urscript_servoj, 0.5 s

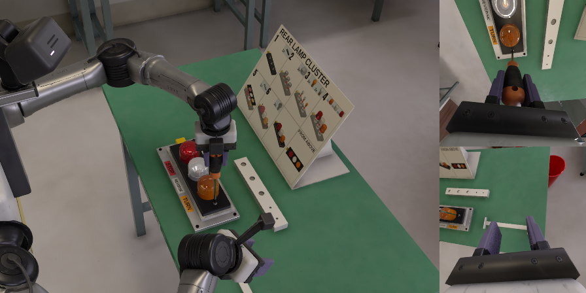R joints 61 73 -48 129 -117 70 41, 499 -328 1061, 70 16 -69, 23 -97 0, 48. L joints 94 11 -83 81 -87 97 140, 549 -19 1035, 0 -1 -100, 94 -35 1, 31. Torso joints 276. Base. Camera 171 -854 1979, 30 65 -70, 91 -41 1
servoj([1.0704, 1.2779, -0.8392, 2.2446, -2.0338, 1.2235, 0.7136]) # right
rq_move(124) # right
servoj([1.6376, 0.1941, -1.4559, 1.4196, -1.5270, 1.7000, 2.4450]) # left
rq_move(170) # left
set_torso([0.276])
set_base([0.000, 0.000, 0.0000])

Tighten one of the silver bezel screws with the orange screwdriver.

servoj([1.0702, 1.2790, -0.8389, 2.2455, -2.0330, 1.2235, 0.7139]) # right
servoj([1.6300, 0.1936, -1.4584, 1.4269, -1.5393, 1.6922, 2.2278]) # left
rq_move(255) # left
